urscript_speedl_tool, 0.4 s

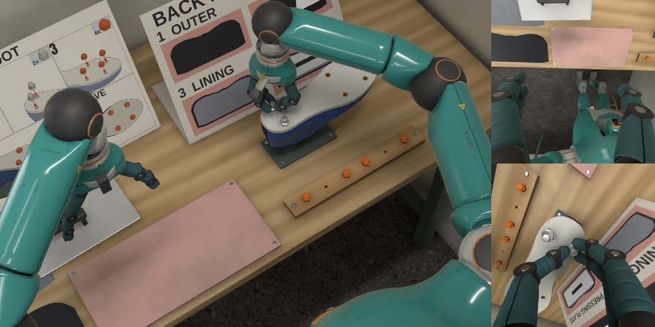R 8 1233 889, 0 100 0, -92 0 39, 3, tips 0 -13 145, 12 7 147, -12 8 147. L -246 1029 559, 0 100 0, 86 0 52, 126, tips 0 75 145, 12 -74 147, -12 -74 147. Base. Camera 1386, -3 85 52, 100 4 0

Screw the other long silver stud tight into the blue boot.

speedl(in_tool([0.001, -0.001, 0.001, 0.01, 0.00, 1.96]), a=5) # right
rq_move(255) # right
set_thumb([0.000, 0.000, 0.000]) # right
set_index([0.000, -0.002, -0.002]) # right
set_middle([0.000, 0.000, 0.000]) # right
speedl(in_tool([0.000, 0.000, 0.000, 0.00, 0.00, 0.00]), a=5) # left
rq_move(0) # left
set_thumb([0.000, 0.000, 0.000]) # left
set_index([0.000, 0.000, 0.000]) # left
set_middle([0.000, 0.000, 0.000]) # left
set_base([0.000, 0.000, 0.000])
